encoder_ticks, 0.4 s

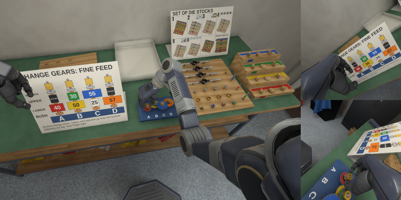R joints 0 35 1 66 37 -102 -87, 505 -104 62, 0 -1 -100, -6 100 -1, 14, tips 15 27 124, 15 69 126, 6 44 74, -10 41 66, -21 39 60. L joints 76 96 -66 122 80 -83 48, 423 258 348, 0 0 -100, -100 0 0, 14, tips 15 -27 124, 15 -67 126, 7 -44 74, -10 -40 66, -21 -39 59. Torso joints 681. Base. Head -14 54. Camera 104 -17 682, 56 -14 -81, -25 -97 0
2050,2443,2059,2803,2468,892,1060,14,15,27,124,15,69,126,6,44,74,-10,41,66,-21,39,60,2910,3135,1301,3435,2960,1107,2590,14,15,-27,124,15,-67,126,7,-44,74,-10,-40,66,-21,-39,59,681,0,0,2048,1886,2667

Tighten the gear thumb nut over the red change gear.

2040,2633,1920,2497,2486,753,632,14,15,27,124,16,69,125,6,44,74,-11,41,66,-21,39,60,2911,3135,1302,3436,2961,1107,2590,14,15,-27,124,15,-67,125,6,-43,74,-10,-40,66,-21,-39,59,681,0,0,2048,1886,2667
